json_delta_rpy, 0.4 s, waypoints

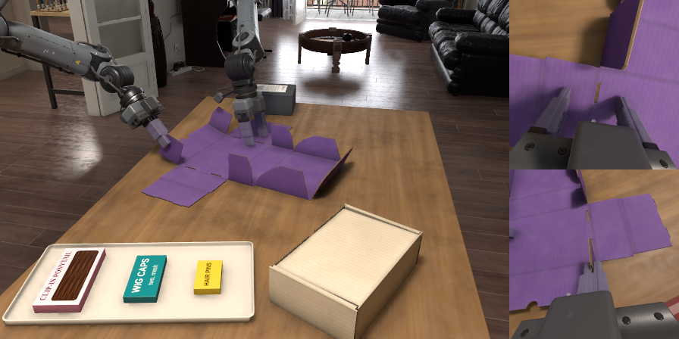R 161 -118 65, 70 -1 -71, -1 -100 0, 2. L 302 115 18, 25 0 -97, 0 -100 0, 69. Base. Camera 902 -964 552, -43 77 -46, 87 49 -1

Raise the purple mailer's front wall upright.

{"right": {"position": {"x": 19.0, "y": -0.8, "z": 7.2}, "rotation": {"roll": -0.1, "pitch": 16.5, "yaw": 0.1}, "grip": 0.00}, "left": {"position": {"x": -1.0, "y": 0.4, "z": -4.2}, "rotation": {"roll": 0.1, "pitch": 0.3, "yaw": -0.1}}, "base": {"forward": -0.1, "left": 0.0, "turn_left": 0.0}}
